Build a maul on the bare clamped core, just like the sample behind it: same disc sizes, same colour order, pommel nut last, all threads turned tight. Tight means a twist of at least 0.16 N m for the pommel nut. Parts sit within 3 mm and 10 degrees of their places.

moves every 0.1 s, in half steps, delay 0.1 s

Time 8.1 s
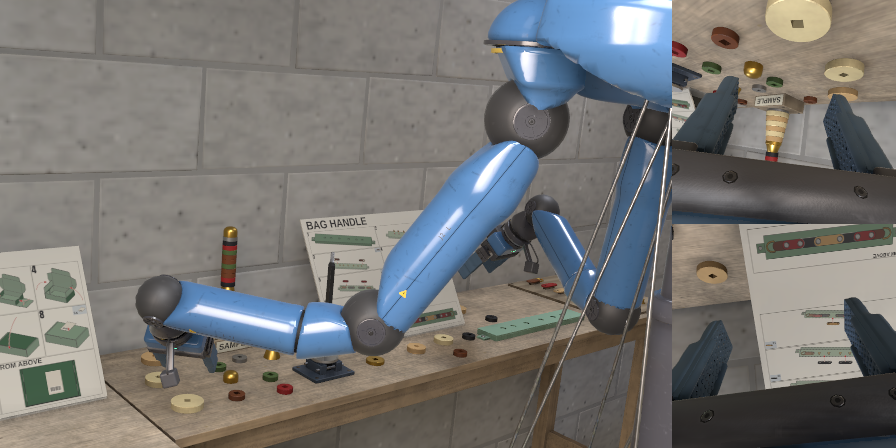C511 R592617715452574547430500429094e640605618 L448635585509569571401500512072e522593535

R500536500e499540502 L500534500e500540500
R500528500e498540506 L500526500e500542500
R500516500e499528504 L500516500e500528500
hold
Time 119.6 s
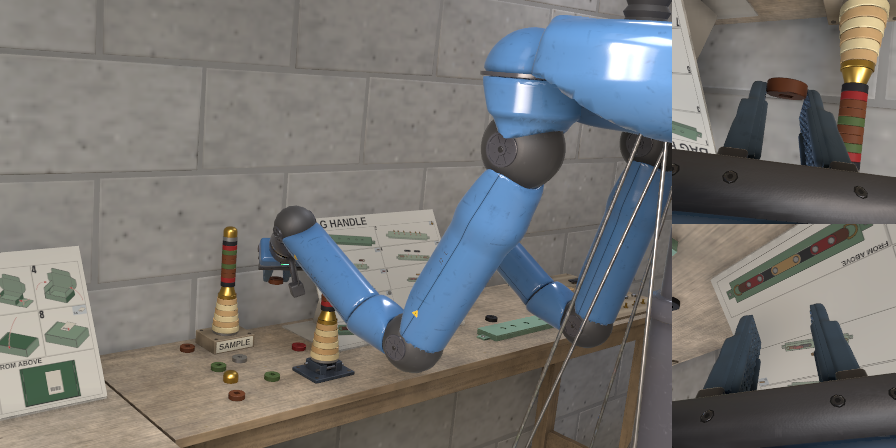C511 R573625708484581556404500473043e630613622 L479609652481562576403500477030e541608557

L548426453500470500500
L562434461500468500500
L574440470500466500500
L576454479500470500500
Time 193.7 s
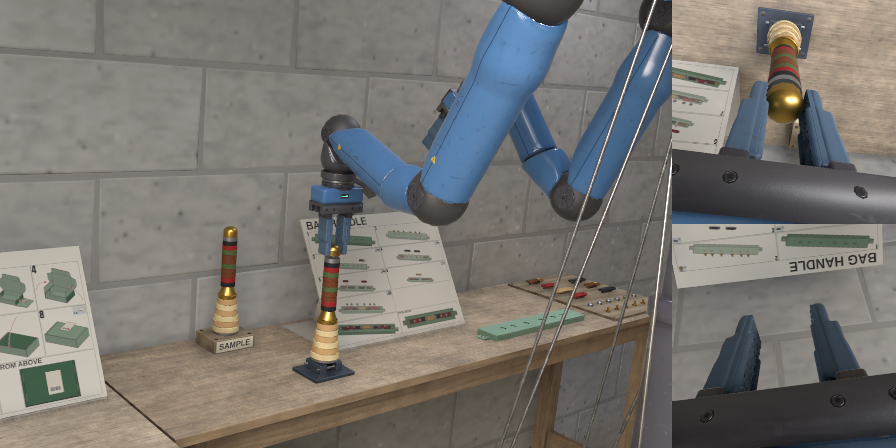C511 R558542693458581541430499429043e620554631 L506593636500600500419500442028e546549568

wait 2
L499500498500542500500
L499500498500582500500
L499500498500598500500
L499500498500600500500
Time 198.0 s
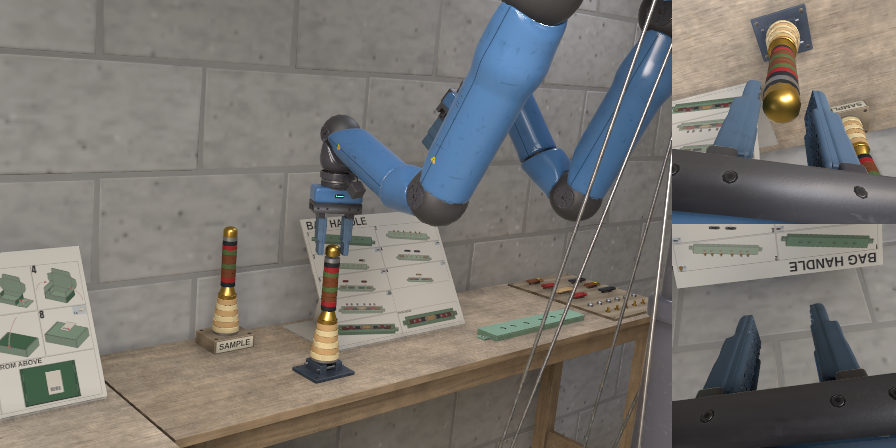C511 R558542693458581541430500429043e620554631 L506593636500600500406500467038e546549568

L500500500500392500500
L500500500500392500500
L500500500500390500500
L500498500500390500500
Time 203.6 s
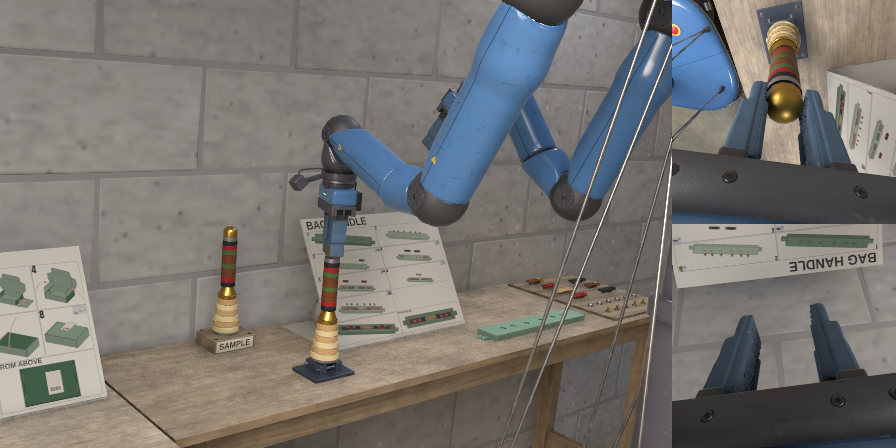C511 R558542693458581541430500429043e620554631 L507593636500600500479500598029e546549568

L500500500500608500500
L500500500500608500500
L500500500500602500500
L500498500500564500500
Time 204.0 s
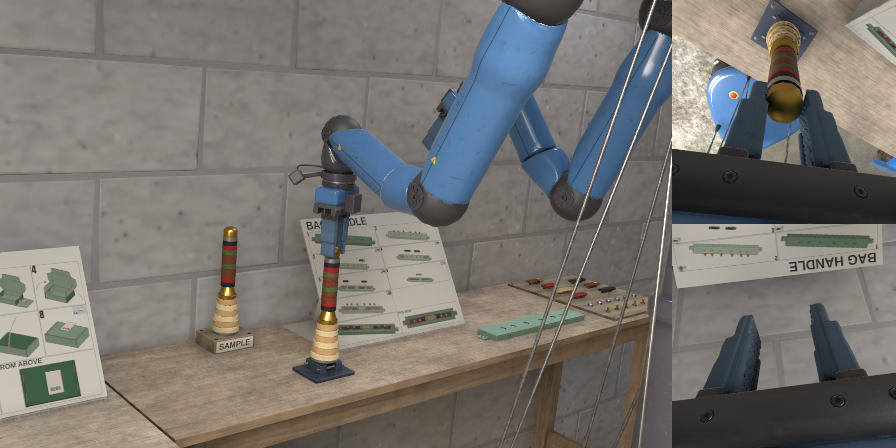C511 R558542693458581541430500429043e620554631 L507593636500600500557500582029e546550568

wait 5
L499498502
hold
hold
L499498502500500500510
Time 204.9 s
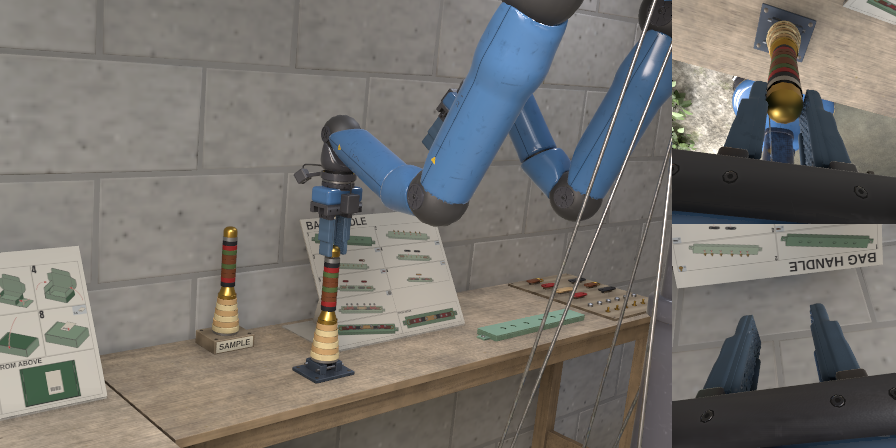C511 R558542692458581541430500429043e620554631 L507593636500600500571500571029e546549568

L499498502500500500509
hold
hold
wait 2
L501500498500476500500
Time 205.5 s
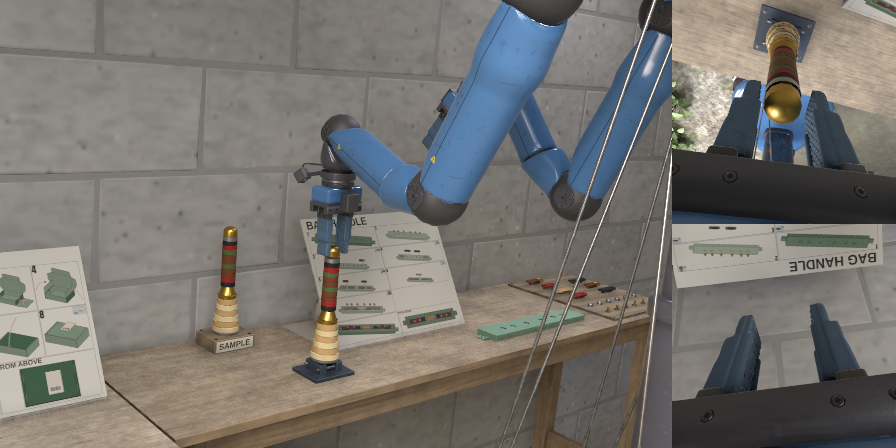C511 R558542693458581541430500429043e620554631 L506593637500600500571500571038e546549569

L501500498500432500500
L501500498500402500500
L500500500500394500500
L500498500500392500500
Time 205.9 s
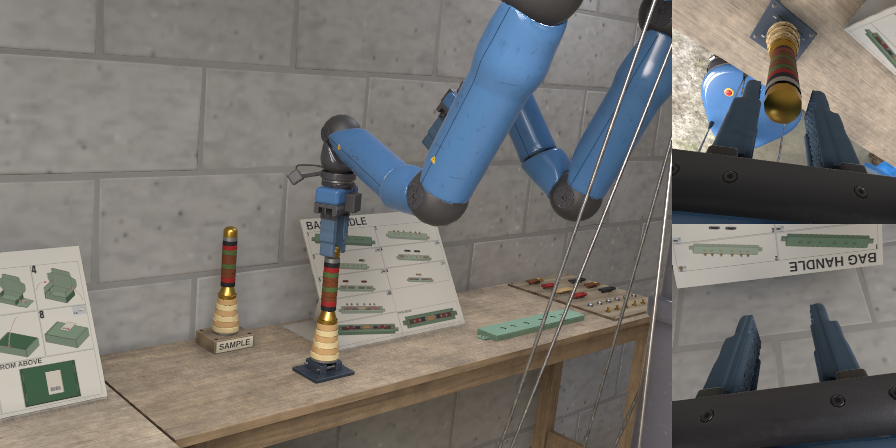C511 R558542693458581541430500429043e620554631 L506593636500600500534500594038e546549568

L500498500500392500500
L500500500500392500500
L500500500500392500500
L501500498500392500500
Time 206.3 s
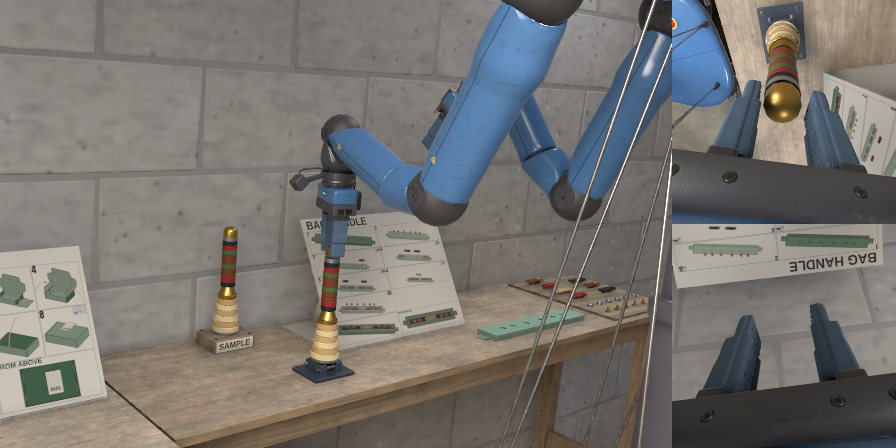C511 R558542693458581541430500429043e620554631 L506593636500600500455500589038e546549568

L501498498500390500500
L500498500500390500500
L500500500500392500500
L502500501500392500500
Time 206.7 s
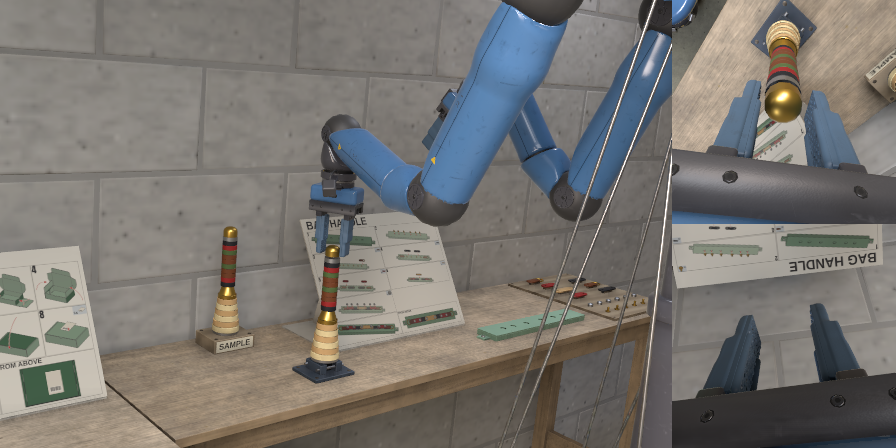C511 R558542693458581541430500429043e620554631 L506593636500600500404500527038e546549568

L502500501500392500500
L500498500500392500500
L500498500500392500500
L500500500500392500500
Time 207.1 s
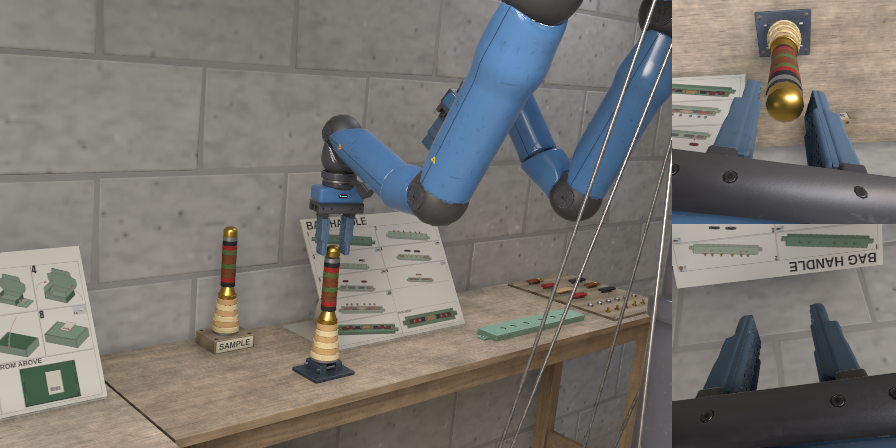C511 R558542693458581541430500429043e620554631 L507593636500600500414500448038e546549568

L500500500500392500500
L501500498500392500500
L501500498502390501500
L500500500502390501500
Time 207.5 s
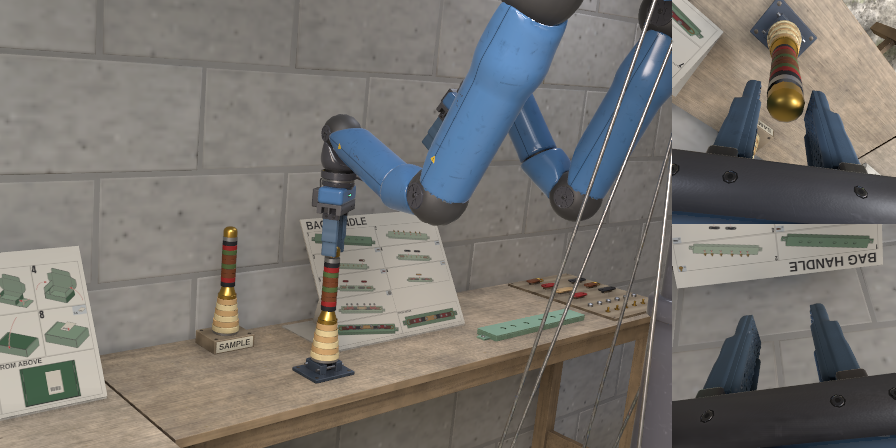C511 R558542693458581541430500429043e620554631 L506593636500600499480499402038e546549569

L500498500500392500500
L500498500500392500500
L500500500500392500500
L500500500500392500500
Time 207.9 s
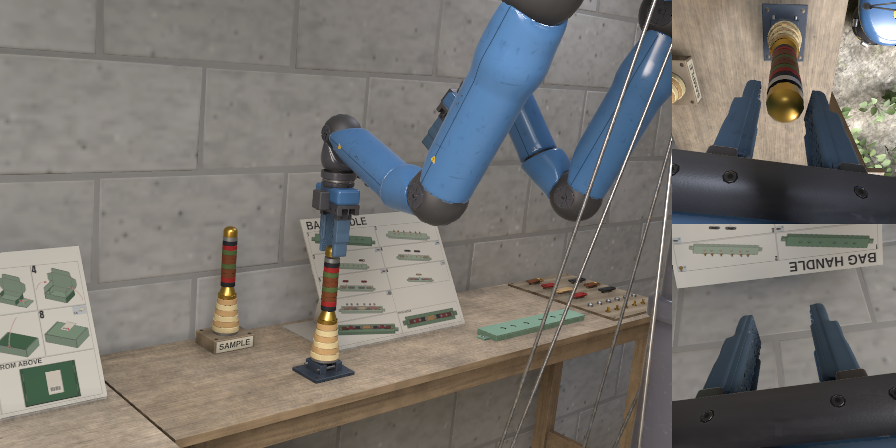C511 R558542693458581541430500429043e620554631 L506593636500600500558500419038e546549569

L500500500500392500500
L501500498500392500500
L501500498500392500500
L500498500500416500500
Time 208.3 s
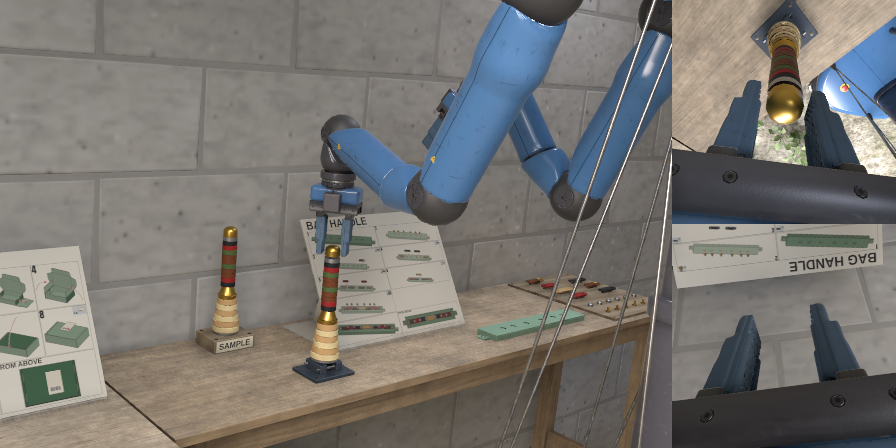C511 R558542693458581541430500429043e620554631 L506593636500600500599500487038e546549569

L500498500499460502500
hold
L502500501500500500500
hold
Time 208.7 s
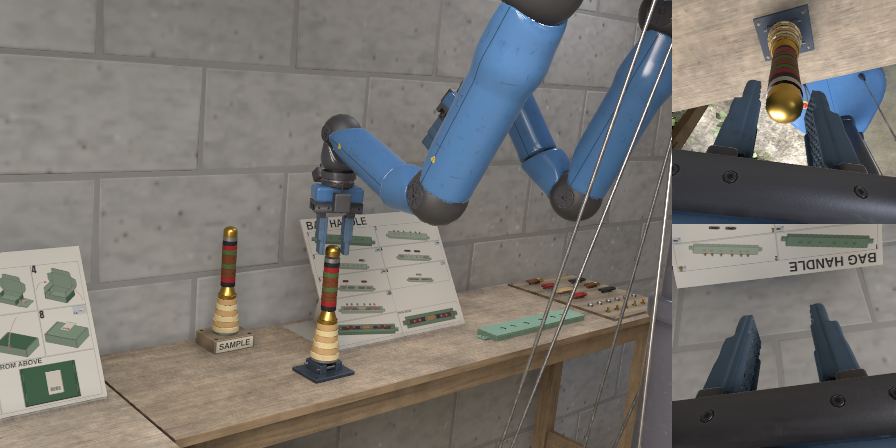C511 R558542693458581541430500429043e620554631 L506593636500600499597501525038e546549569

L501500498500500500485
L501502498
L501502498500524500500
L501500498500568500500
L501500498500598500500
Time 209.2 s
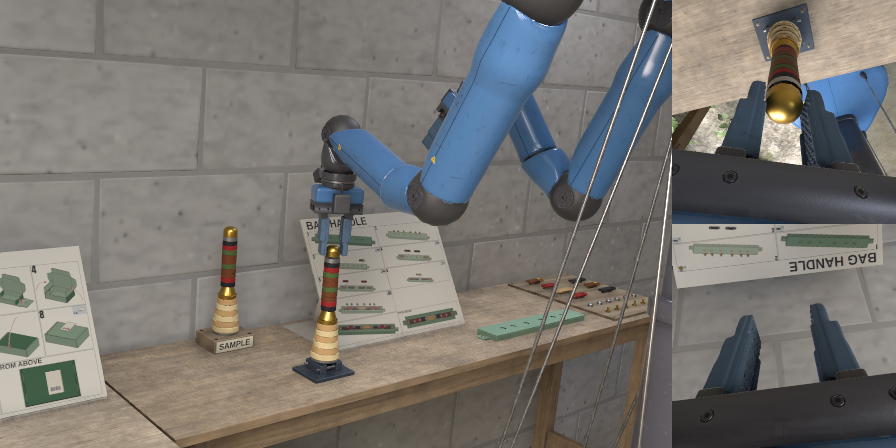C511 R558542693458581541430500429043e620554631 L507593636500600499599500511029e546549568

L501500498500608500500
L500500500500610500500
L500500500500608500500
L500500500500608500500
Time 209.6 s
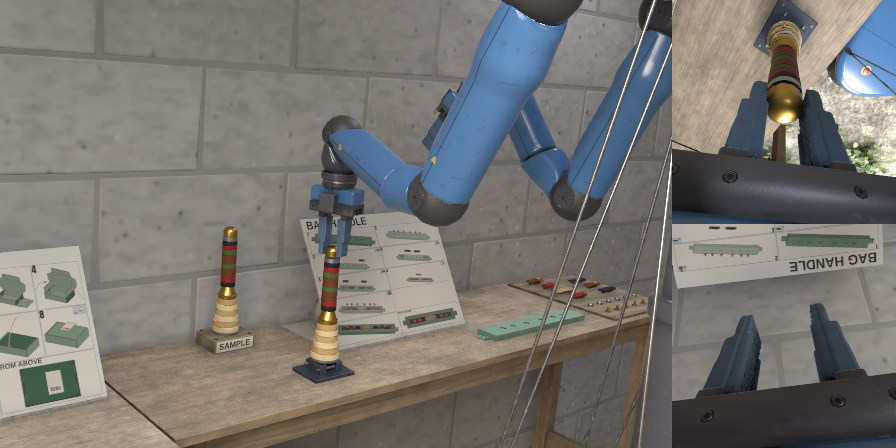C511 R558542693458581541430500429043e620554631 L507593636499600500583500444029e546549568

L500500500500608500500
L500500500498608499500
L500500500498608499500
L500500500500608500500
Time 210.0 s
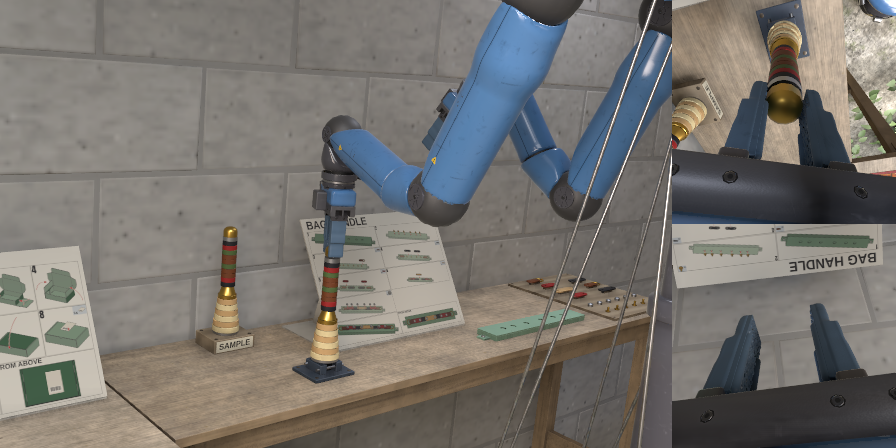C511 R558542693458581541430500429043e620554631 L507593636499600500516500401029e546549568

L500500500500610500500
L500500500498610499500
L500500500498608499500
L500500500500608500500
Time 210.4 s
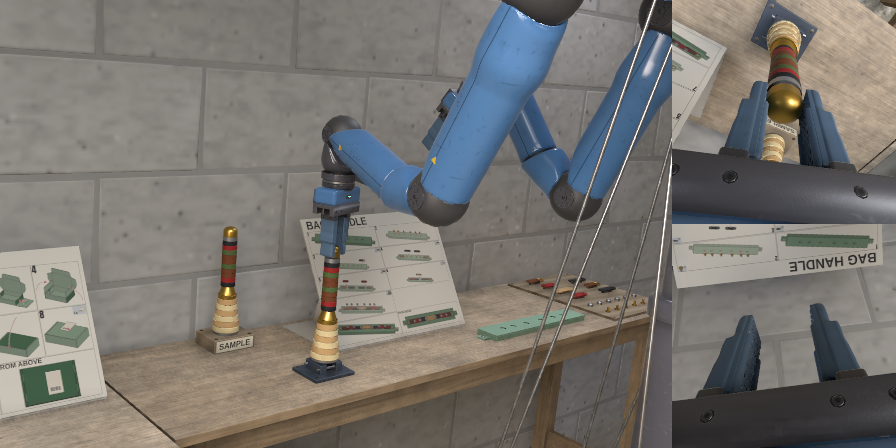C511 R558542693458581541430500429043e620554631 L507593636500600500438500422029e546549568

L500500500500610500500
L500500500500610500500
L500500500500608500500
L500500500500608500500
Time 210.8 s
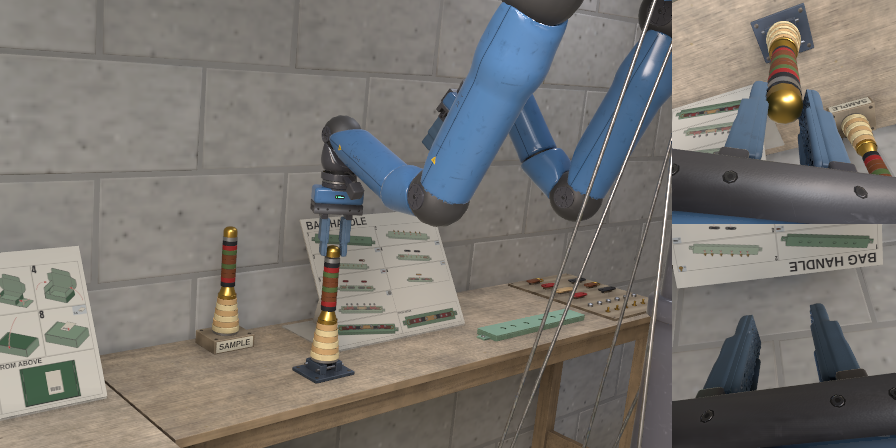C511 R558542693458581541430500429043e620554631 L507593636500600500400500492029e546549568

L500500500500608500500
L500500500500608500500
L500500500498608499500
L500500500498610499500
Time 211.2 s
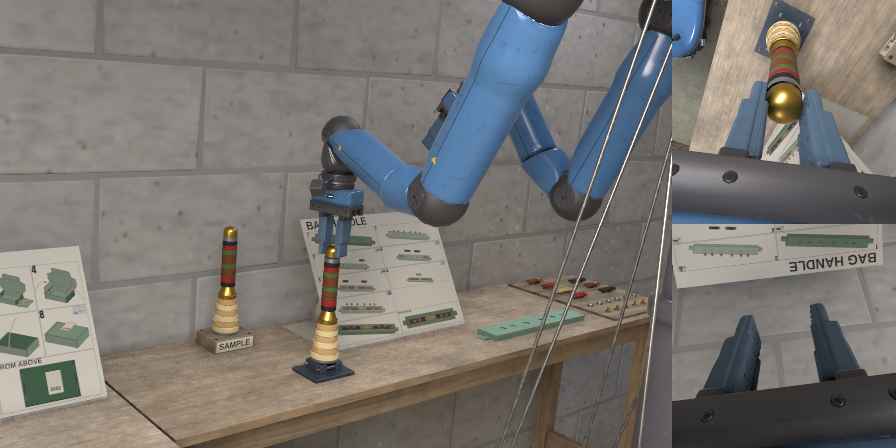C511 R558542693458581541430500429043e620554631 L506593636500600500426500567029e546550568

L500500500500610500500
L500500500500608500500
L500500500500608500500
L500500500500608500500
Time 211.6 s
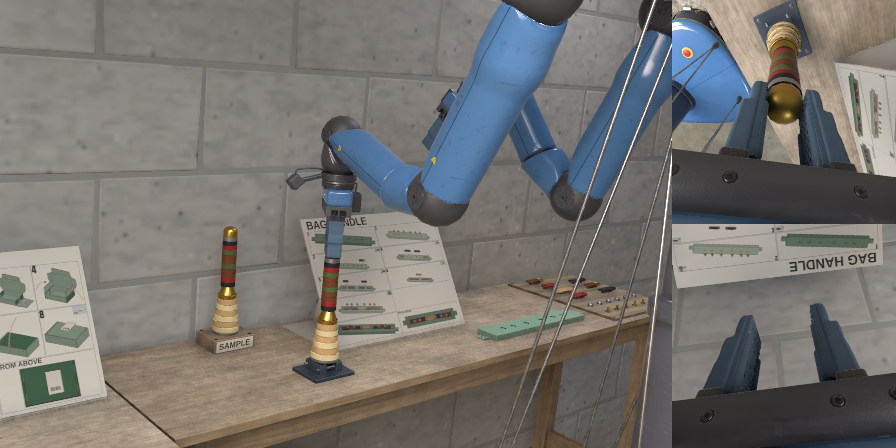C511 R558542693458581541430500429043e620554631 L506593636500600500510500600029e546549568

L500500500500608500500
L500500500500584500500
L501500498500540500500
L501500498500510500500
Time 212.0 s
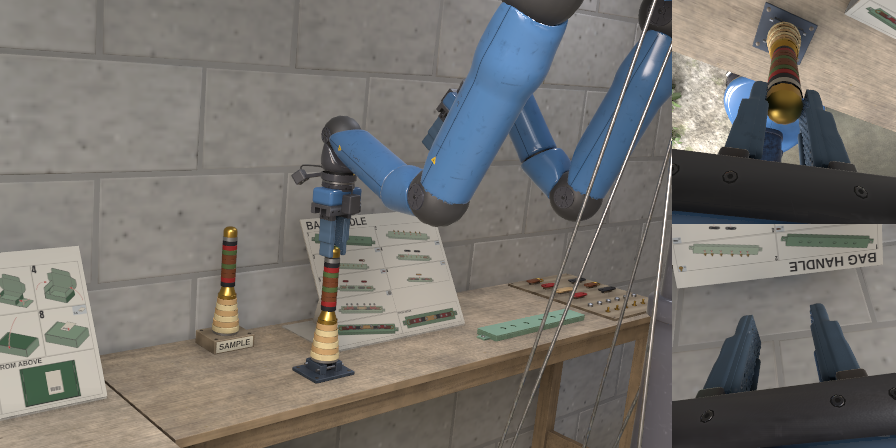C511 R558542693458581541430500429043e620554631 L506593636500600500568500574029e546550568

hold
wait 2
L500500500500500500510
hold
L501498498
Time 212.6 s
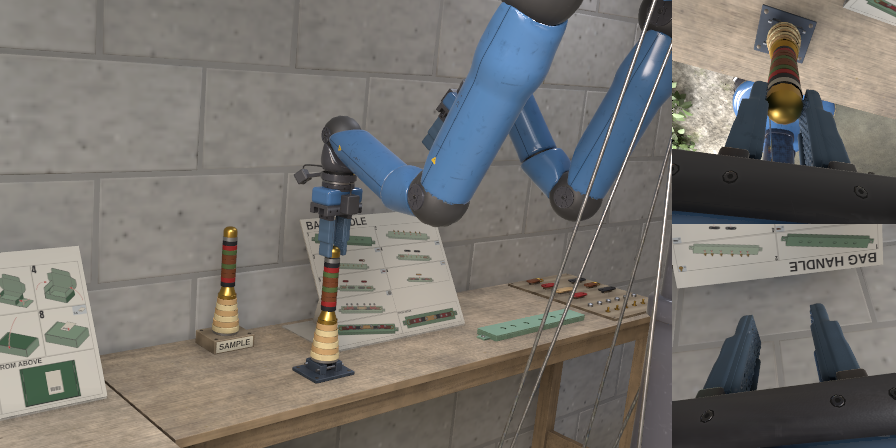C511 R558542693458581541430500429043e620554631 L506593636500600500571500570029e546550568

hold
L500500500500492500500
L500500500500454500500
L500498500500414500500
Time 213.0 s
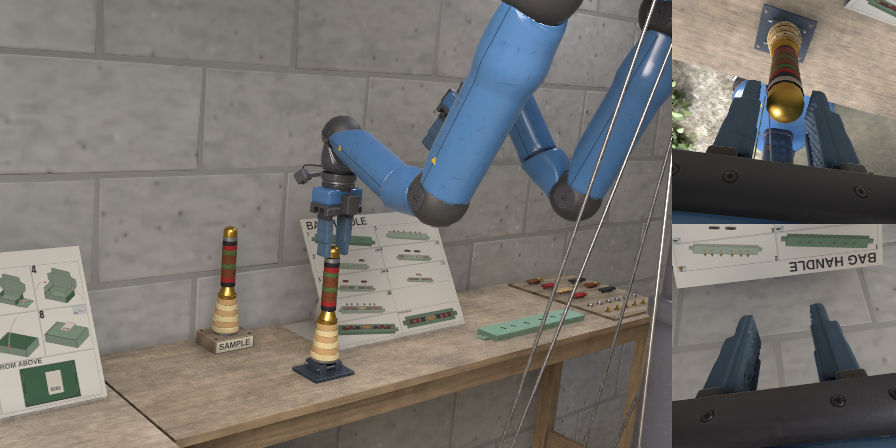C511 R558542693458581541430500429043e620554631 L506593636500600500569500572039e546550568

L500498500500396500500
L502500501500392500500
L502500501500392500500
L500500500500392500500
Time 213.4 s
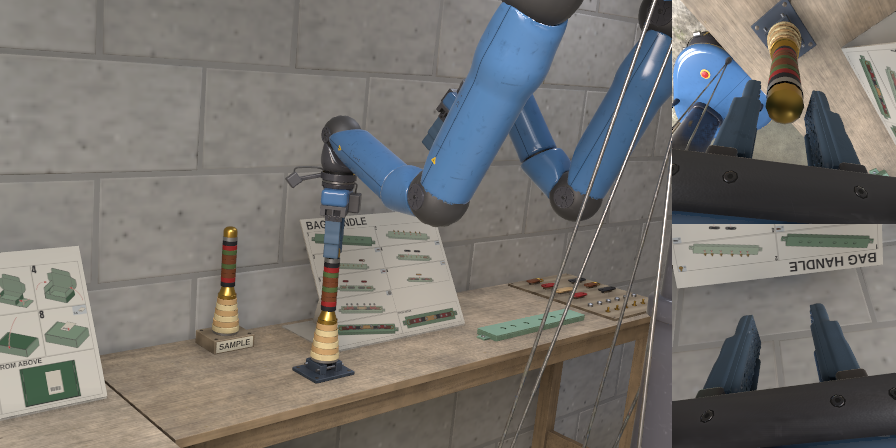C511 R558542693458581541430500429043e620554631 L507593636500600500504500600039e546550568

L500500500500392500500
L500498500500392500500
L500498500500392500500
L500500500500392500500
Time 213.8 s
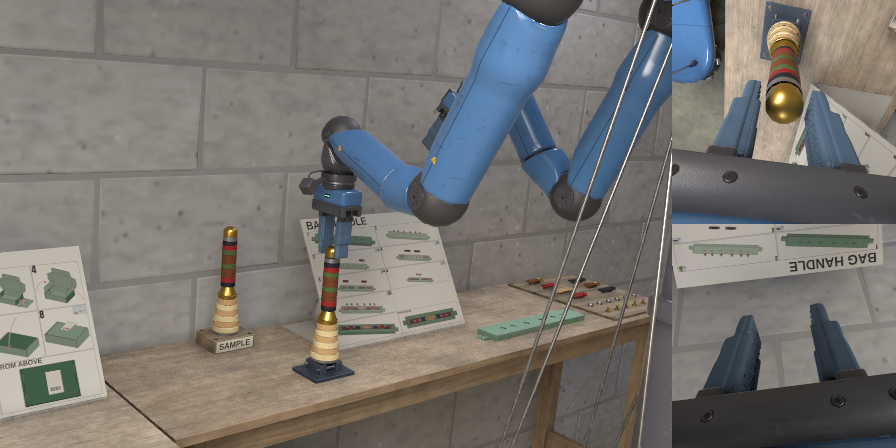C511 R558542693458581541430500429043e620554631 L507593636500600500430500571039e546549568

L501500498500392500500
L501500498500390500500
L500500500500390500500
L500500500500392500500
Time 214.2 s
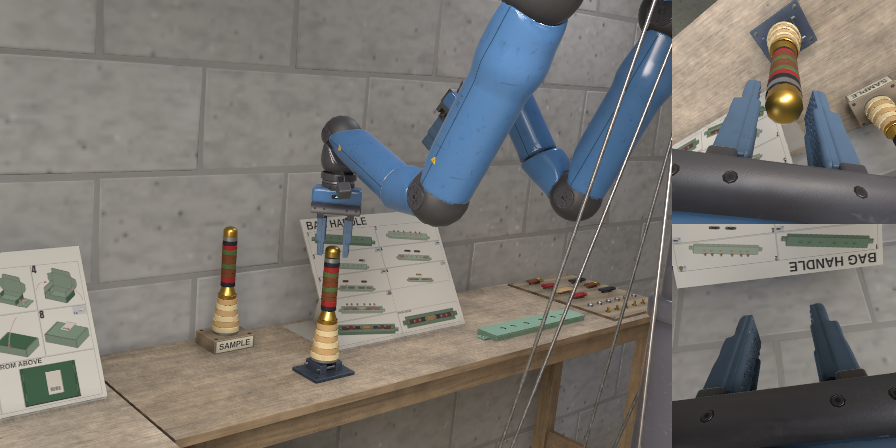C511 R558542693458581541430500429043e620554631 L507593636500600500400500497039e546550568

L500498500500392500500
L500498500500392500500
L500500500500392500500
L501500498500392500500
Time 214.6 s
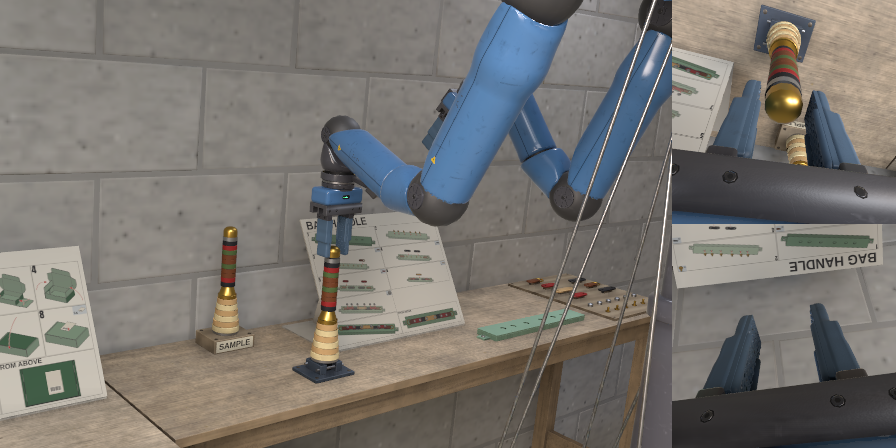C511 R558542693458581541430500429043e620554631 L506593636500600500434500425039e546549568

L501500498500392500500
L500500500499392502500
L500500500499392502500
L502498501502392501500
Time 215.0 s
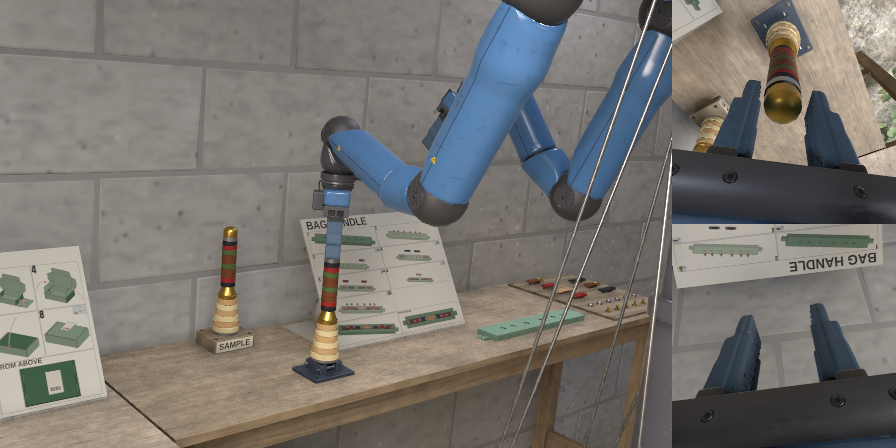C511 R558542693458581541430500429043e620554631 L506594636500600499510499401039e546549568

L502498501502392501500
L500500500500392500500
L500500500500390500500
L500498500500390500500
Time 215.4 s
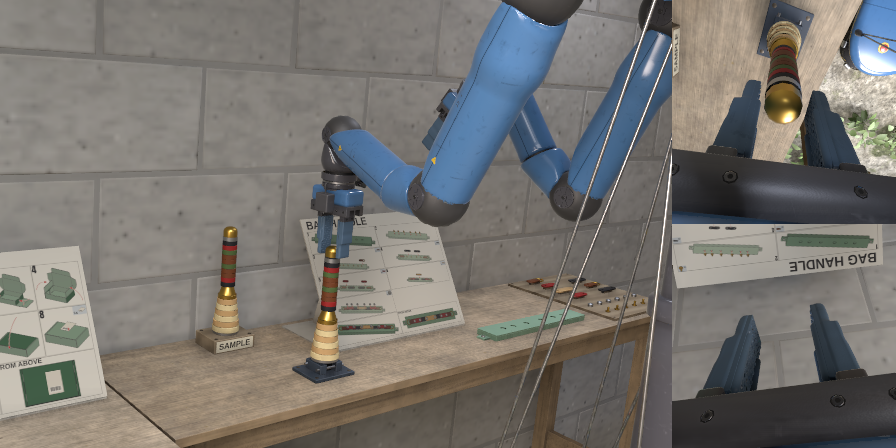C511 R558542693458581541430500429043e620554631 L507593636500600500580500440039e546549568

L500498500500392500500
L500500500500400500500
L501500498500438500500
L501500498500478500500
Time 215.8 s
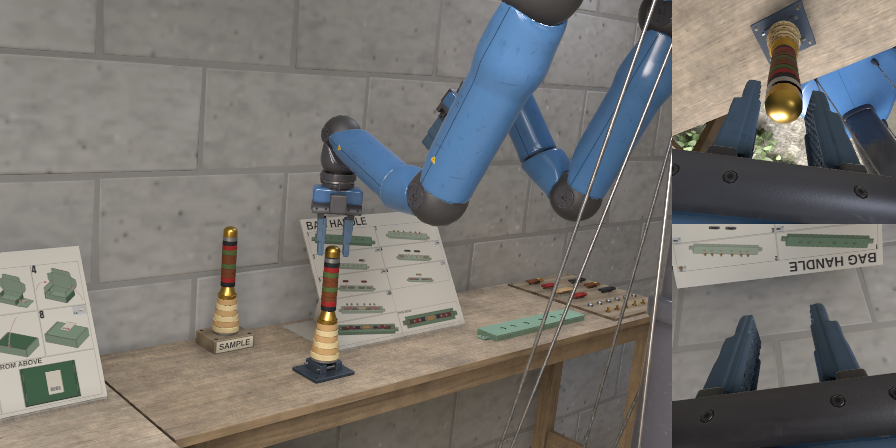C511 R558542693458581541430500429043e620554631 L507593636500600500599500516039e546549568

hold
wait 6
L500500500500500500485
hold
hold
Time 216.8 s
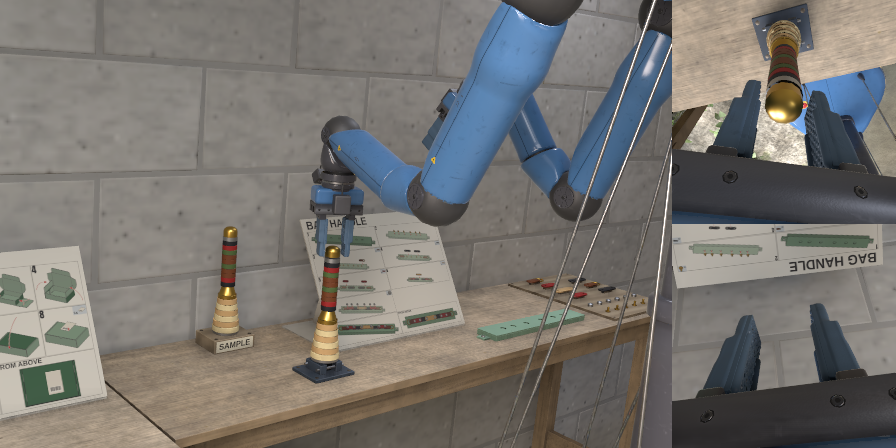C511 R558542693458581541430500429043e620554631 L507594636500600500597500525039e546549568

hold
hold
hold
L500498500500524500495
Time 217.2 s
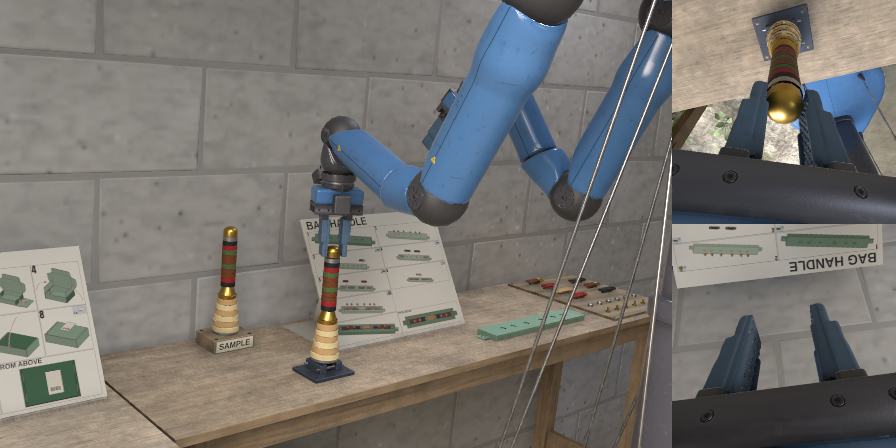C511 R558542693458581541430500429043e620554631 L507594636500600500597500525028e546549568

L500498500500568500500
L500498500500598500500
L500498500500608500500
L500498500500608500500
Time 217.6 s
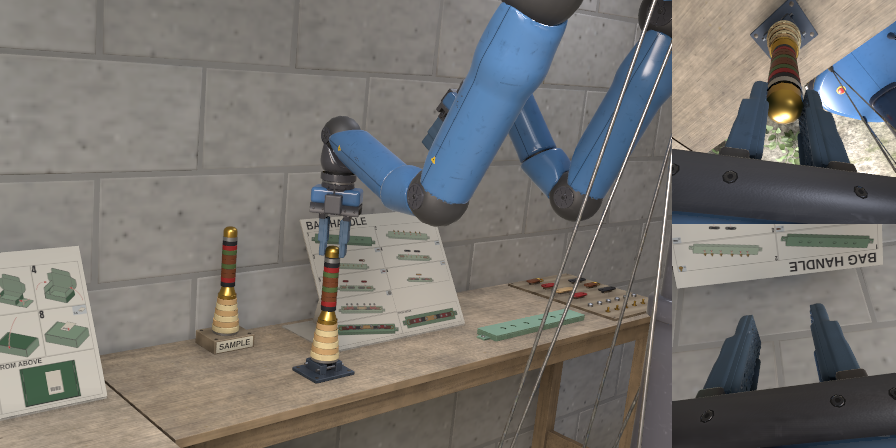C511 R558542693458581541430500429043e620554631 L506594636500600499596500472028e546549568

L500498500500608500500
L500498500500608500500
L500498500500608500500
L502498501500610500500
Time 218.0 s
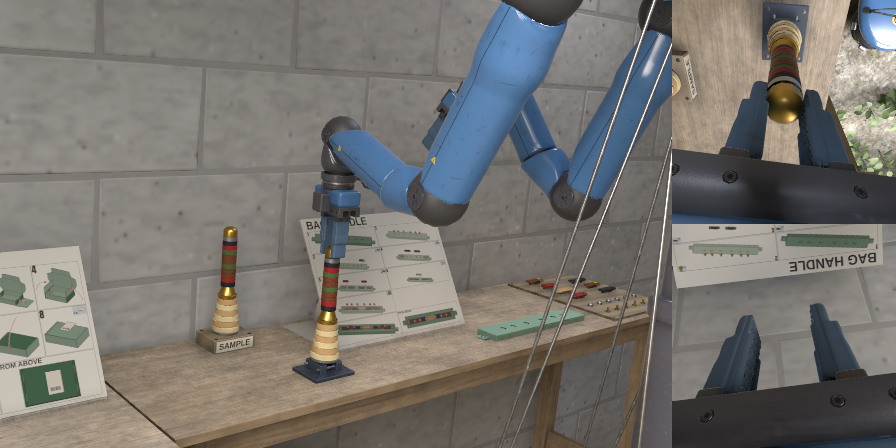C511 R558542693458581541430500429043e620554631 L506594636500600500545500411028e546550568

L502498499500610500500
L502498499500608500500
L502498499498608499500
L501498498498608499500
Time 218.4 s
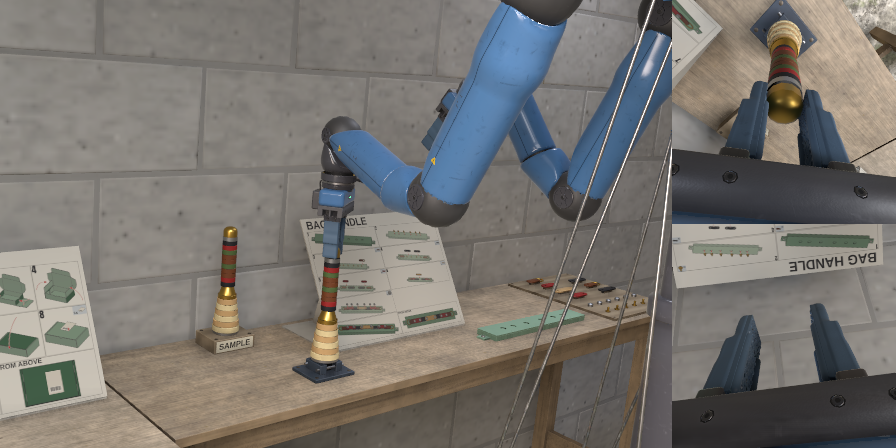C511 R557542693458581541430500429043e620554631 L506594636500600500465500406028e546550568

L501498498498608499500
L501498498500608500500
L501498498500610500500
L501498498498610499500
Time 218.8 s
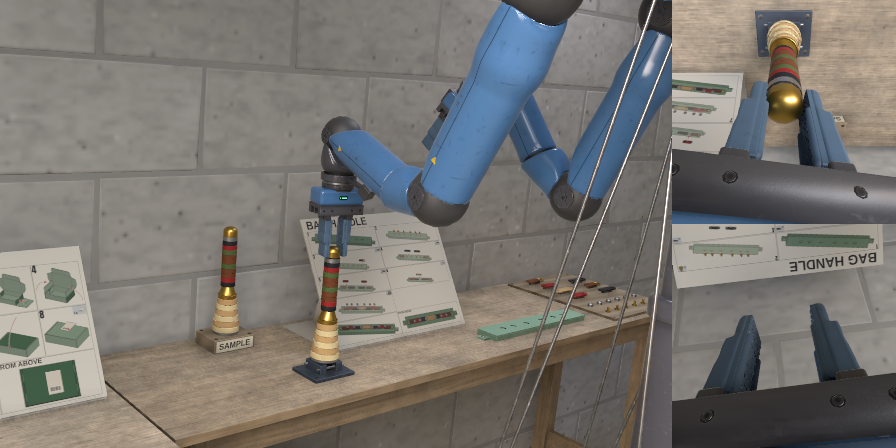C511 R558542693458581541430499429043e620554631 L506594636500600500407500462028e546550568

L501498498498608499500
L501498498500608500500
L501498498500608500500
L501498498500608500500
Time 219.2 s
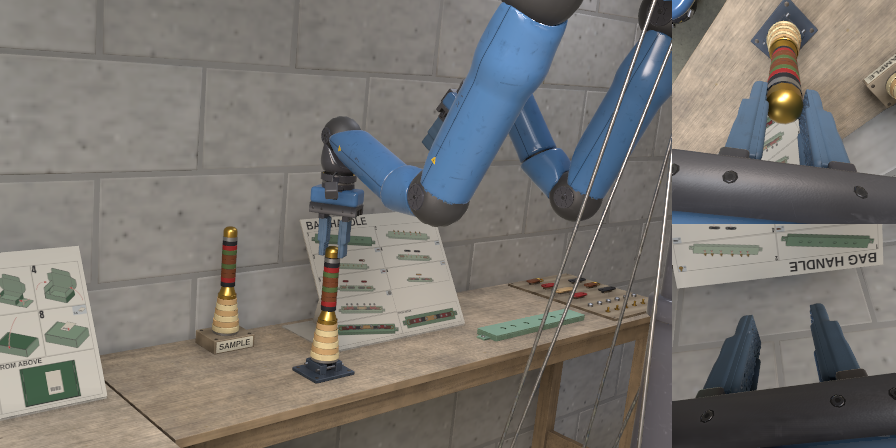C511 R558542693458581541430500429043e620554631 L507594636500600500409500542028e546550568

L501498498500608500500
L501498498500608500500
L501498498500610500500
L501498498500610500500
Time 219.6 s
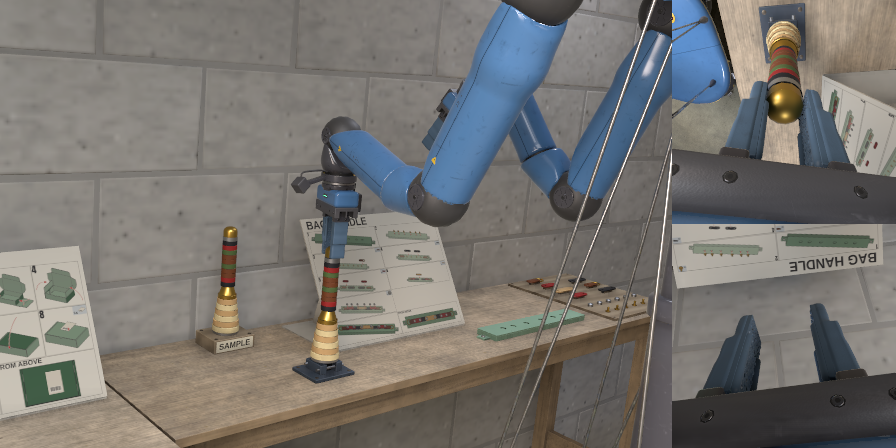C511 R558542693458581541430500429043e620554631 L507594636500600500469500595028e546550568

L501498498500608500500
L501498498500608500500
L500498500500608500500
L500498500500584500500
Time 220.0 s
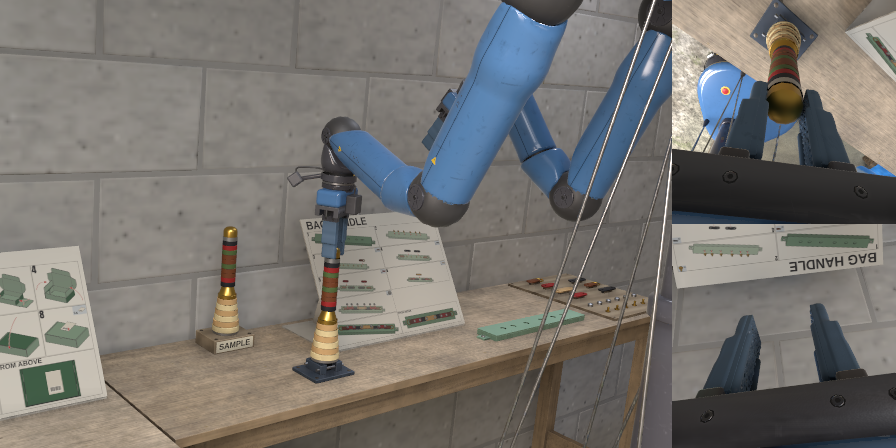C511 R558542693458581541430500429043e620554631 L507594636500600500549500587028e546550568

L500498500500540500500
hold
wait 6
L500496500500500500510
hold
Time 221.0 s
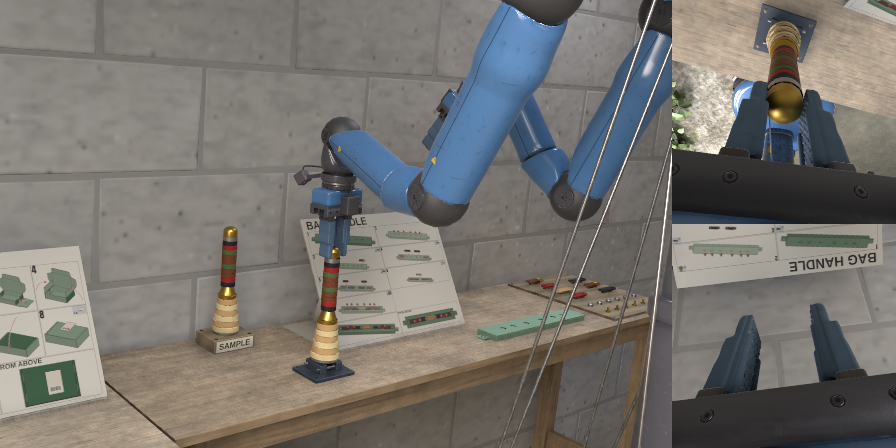C511 R558542693458581541430500429043e620554631 L507594636500600500571500571028e546550568

hold
L500496500
hold
hold
L500500500500476500500
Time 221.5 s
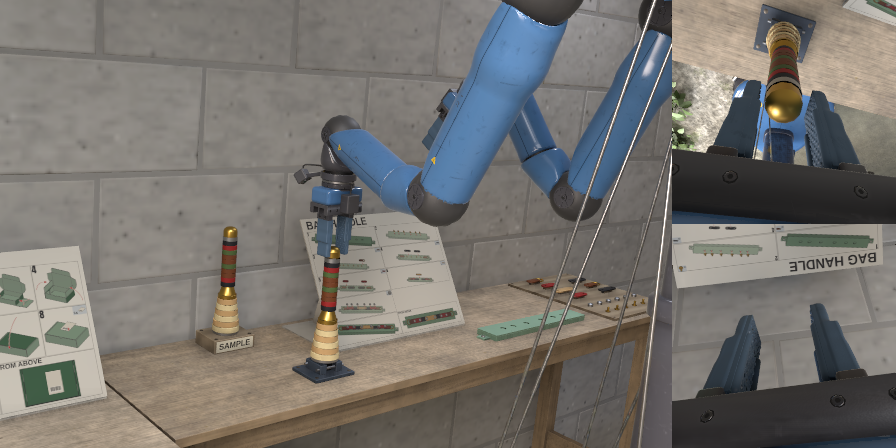C511 R558542693458581541430500429043e620554631 L506593636500600500571500570038e546549568

L500500500500432500500
L500500500500402500500
L501500498500394500500
L501500498500392500500
